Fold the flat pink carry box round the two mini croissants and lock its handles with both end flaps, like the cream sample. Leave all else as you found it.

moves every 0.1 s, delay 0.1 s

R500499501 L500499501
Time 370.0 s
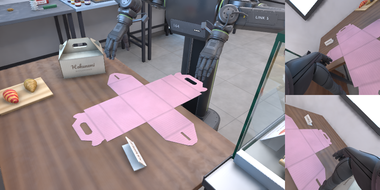C537 R476598458500600500439500421081t513490603i518589604m503590605r489590602l476588586e454538543 L556602427500600500561500579081t513510603i518411604m503410605r489410602l476412586e646561434

B502497505
B507491518
B515483535
B521476550
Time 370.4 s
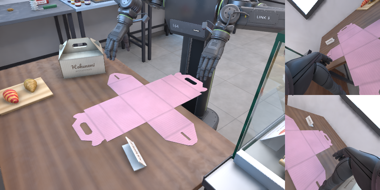C537 R476597453500600500443500418081t513490603i518589604m503590605r489590602l476588586e449538536 L559601427500600500557500582081t513510603i518411604m503410605r489410602l476412586e647561437

B526471560
B528469565
B527470564
B524473558
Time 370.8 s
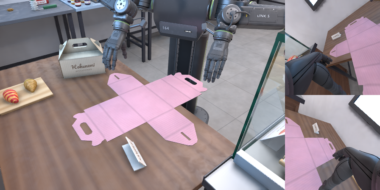C537 R476598436500600500458500409081t513490603i518589604m503590605r489590602l476588586e439538517 L562602424500600500542500591081t513510603i518411604m503410605r489410602l476412586e648561447

R502499502 B519478546
B513485531
B506493514
hold
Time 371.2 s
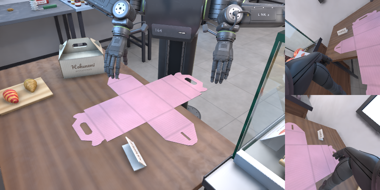C537 R479598424500600500469500405081t513490603i518589604m503590605r489590602l476588586e431538497 L566601422500600500531500595081t513510603i518411604m503410605r489410602l476412586e649561458

hold
hold
hold
hold
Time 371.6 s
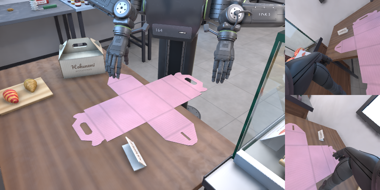C537 R480598425500600500469500405081t513490603i518589604m503590605r489590602l476588586e431538497 L566601423500600500531500595081t513510603i518411604m503410605r489410602l476412586e649561458

hold
hold
hold
R501500501500501498500
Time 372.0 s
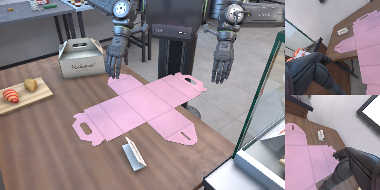C537 R480598425500600500469500405081t513490603i518589604m503590605r489590602l476588586e431538497 L566601422500600500531500595081t513510603i518411604m503410605r489410602l476412586e648561458

R505502499501504493500
R511505497503508486500e502502496
R518507495505514476500e504502494
R524507491506520467500e504502493
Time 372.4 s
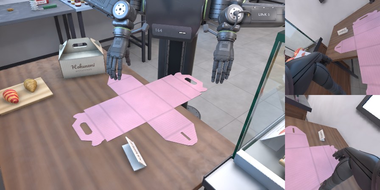C537 R482599424511599502464506407081t513490603i518589604m503590605r489590602l476588586e431538496 L566602422500600500531500595081t513510603i518411604m503410605r489410602l476412586e648562458

R530504485508528457500e504505491
R535498478510536449500e506505489
R536491468513544441500e507508487
R532481456515552434500e508509486
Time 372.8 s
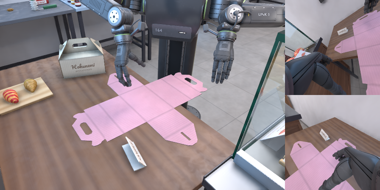C537 R495600418560580499446540426081t513490603i518589604m503590605r489590602l476588586e433539493 L566602422500600500531500595081t513510603i518411604m503410605r489410602l476412586e648561458

R522471443517559427500e508511485
R505462430519566420500e509512484
R483457420521571414500e510514483
R457457416522574409500e511514483
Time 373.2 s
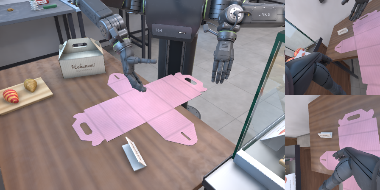C537 R503587396586514452472593476081t513490603i518589604m503590605r489590602l476588586e436543488 L566601422500600500531500595081t513510603i518411604m503410605r489410602l476412586e648561458

R438459421521573406500
R425464435518570404500
R418472451514567404500
R415484467510564404500
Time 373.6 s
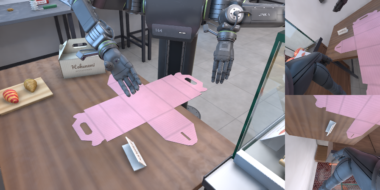C537 R480572367504475403565574484081t513490603i518589604m503590605r489590602l476588586e440547482 L566602422500600500531500595081t513510603i518411604m503410605r489410602l476412586e648561458

R414497481506562406500e511503490
R419511494502561409500e512503490
R427521506499561415500e513502490
R440529516497560421500e512504490
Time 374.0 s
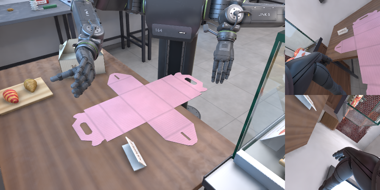C537 R448574361432526431569489429081t513490603i518589604m503590605r489590602l476588586e443548479 L566602422500600500531500595081t513510603i518411604m503410605r489410602l476412586e648561458

R453533524496558428500e511504491
R466535528495555436500e510504492
R478533530496552445500e511503491
R487529529497547454500e510503492
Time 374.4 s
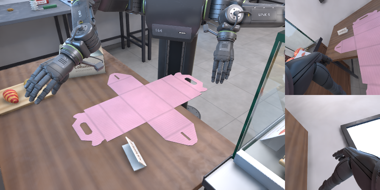C537 R433587370447580473484459410081t513490603i518589604m503590605r489590602l476588586e446549477 L566602422500600500531500595081t513510603i518411604m503410605r489410602l476412586e648562458

R495525527498541462500e509503492
R500520523499534470500e508503494
R502515519500527477500e507503495
R503509514500519484500e505502496
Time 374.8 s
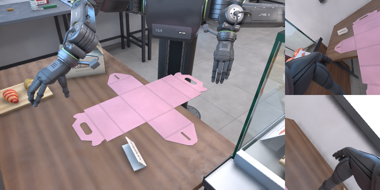C537 R432596379479597489430477432081t513490603i518589604m503590605r489590602l476588586e448550475 L566602422500600500531500595081t513510603i518411604m503410605r489410602l476412586e648562458

R502505509500511491500
hold
hold
hold
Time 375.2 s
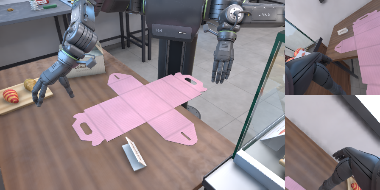C537 R433598381489599491419486443081t513490603i518589604m503590605r489590602l476588586e449550475 L566601422500600500531500595081t513510603i518411604m503410605r489410602l476412586e648561458

hold
hold
R500499502
R500499503
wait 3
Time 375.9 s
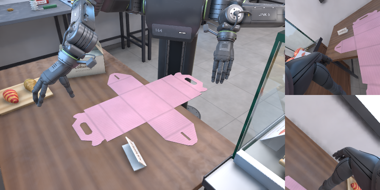C537 R433598381488599492420486442081t513490603i518589604m503590605r489590602l476588586e449549475 L566602422500600500531500595081t513510603i518411604m503410605r489410602l476412586e648561458

R499515502501501500500 L496500503499505502500
R499532502 L493501506498511504500
R499547501 L490502508497517506500
R498552500 L488502509497520507500
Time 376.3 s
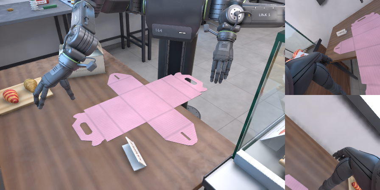C537 R433603382488599493419486443081t513490603i518589604m503590605r489590602l476588586e449552474 L565602423498600499536501593081t513510603i518411604m503410605r489410602l476412586e649562459

R498548500 L487502509496522507500
R498539501e506521493 L487502510496522508500
R499524501 L488502509496522508500
L488503509496522508500
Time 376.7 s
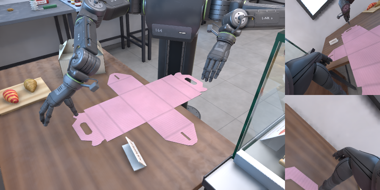C537 R432620381488599493419486443081t513490603i518589604m503590605r489590602l476588586e450561472 L560603426490599497558509581081t513510603i518411604m503410605r489410602l476412586e652564464

L488503509496523508500
L488503509496523508500
L488502509497522508500
L488502508497522508500
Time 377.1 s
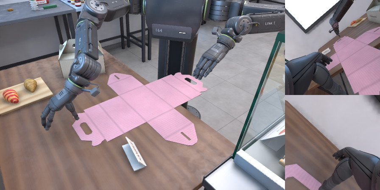C537 R432623381488599493419486443081t513490603i518589604m503590605r489590602l476588586e450562472 L556604429479598496577518562081t513510603i518411604m503410605r489410602l476412586e655566467

L488502508496522508500
L488502508496522508500
L488503508496522508500
L488503508496522508500
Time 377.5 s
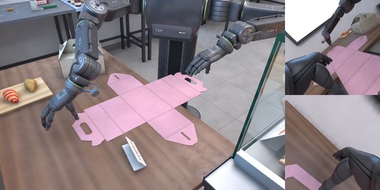C537 R432623381488599493419486443081t513490603i518589604m503590605r489590602l476588586e450562472 L552605431470595499588528538081t513510603i518411604m503410605r489410602l476412586e655567467

L487503508496523508500
L487502508496523508500
L487502508496523508500
L487502508496522508500
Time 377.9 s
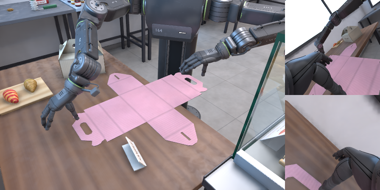C537 R432623381488599493419486443081t513490603i518589604m503590605r489590602l476588586e450562472 L547606434462592505592538512081t513510603i518411604m503410605r489410602l476412586e652569463

L487503509496522508500e484505480
L486504509496522508500
L487512508496520507500
L489522507497518506500
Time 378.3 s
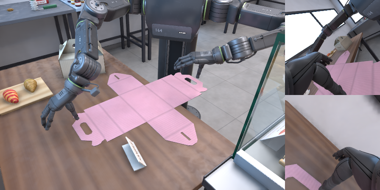C537 R432623381488599493419486443081t513490603i518589604m503590605r489590602l476588586e450562472 L542607437455589512588546486081t513510603i518411604m503410605r489410602l476412586e648571457

L493531505498512504500
L496534503
L499525502
hold
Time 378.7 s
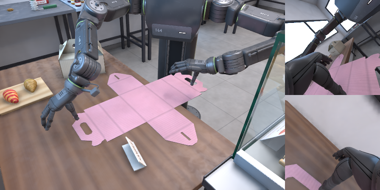C537 R432623381488599493419486443081t513490603i518589604m503590605r489590602l476588586e450562472 L539616438453586517581551471081t513510603i518411604m503410605r489410602l476412586e643576453

hold
hold
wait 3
L499499502
hold
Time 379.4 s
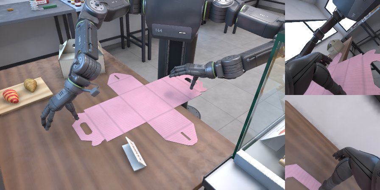C537 R432623381488599493419486443081t513490603i518589604m503590605r489590602l476588586e450562472 L539620438453586517581550470081t513510603i518411604m503410605r489410602l476412586e643577453

hold
hold
Rt512494498i500499500m500494500r500495500l500495503
Rt516486493i500495501m500484501r500488502l499489505
Rt515484491i501484503r499484502l496486506
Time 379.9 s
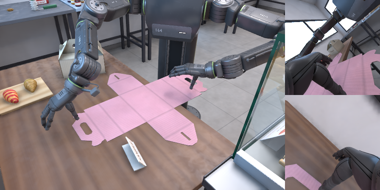C537 R432623381488599493419486443081t515489603i518589604m503589605r489589602l476587586e450562472 L539620438453586517581550470081t513510603i518411604m503410605r489410602l476412586e643577453

Rt515488492i502484503m499489502r497484501l497486505
Rt512494494i502484502m499485498r498484500l498486503
Rt512498495i501484500m500485497r499485499l499486502
Rt514497493i500484499m500485497r501485498l501486501
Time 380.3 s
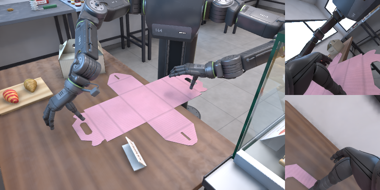C537 R432623381488599493419486443081t535477596i519572608m503571607r487570604l473570593e450562472 L539620438453586517581550470081t513510603i518411604m503410605r489410602l476412586e643577453

Rt513499494i499485498m501486495r502486497l503487500
Ri498485497m501487496r502486496l504488499
Rt510501496i498485496m501488495r502487495l505488498
Rt510501495i498486494m500490496r502487494l504491498
